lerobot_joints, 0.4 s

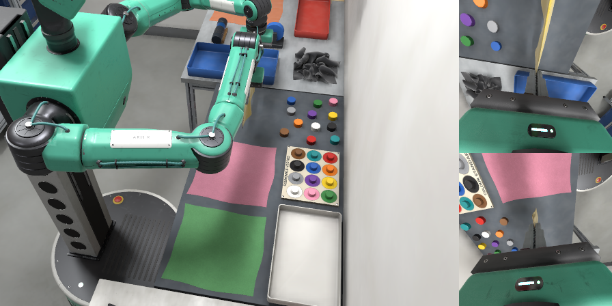R joints 84 -11 -82 79 82 -98 -1, 487 218 168, 1 0 -100, -100 -1 -1, 2. L joints 48 71 -38 115 83 -104 -53, 490 429 167, 1 0 -100, -100 0 -1, 2. Torso joints 607. Base. Camera 637 -817 1092, -13 65 -75, 98 19 0
{"right_j1.pos": 84.0, "right_j2.pos": -11.3, "right_j3.pos": -81.8, "right_j4.pos": 78.9, "right_j5.pos": 81.7, "right_j6.pos": -97.8, "right_j7.pos": -1.4, "right_grip.pos": 2, "left_j1.pos": 48.0, "left_j2.pos": 71.2, "left_j3.pos": -38.4, "left_j4.pos": 114.7, "left_j5.pos": 82.6, "left_j6.pos": -104.5, "left_j7.pos": -53.2, "left_grip.pos": 2, "t1.pos": 606.7, "forward.pos": 0.0, "left.pos": 0.0, "turn_left.pos": 0.0}

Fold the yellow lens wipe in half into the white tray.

{"right_j1.pos": 84.2, "right_j2.pos": -5.3, "right_j3.pos": -81.6, "right_j4.pos": 83.6, "right_j5.pos": 80.7, "right_j6.pos": -97.8, "right_j7.pos": -2.8, "right_grip.pos": 0, "left_j1.pos": 53.8, "left_j2.pos": 64.8, "left_j3.pos": -43.2, "left_j4.pos": 114.4, "left_j5.pos": 80.0, "left_j6.pos": -106.2, "left_j7.pos": -48.3, "left_grip.pos": 0, "t1.pos": 605.2, "forward.pos": 0.1, "left.pos": 0.1, "turn_left.pos": 0.0}
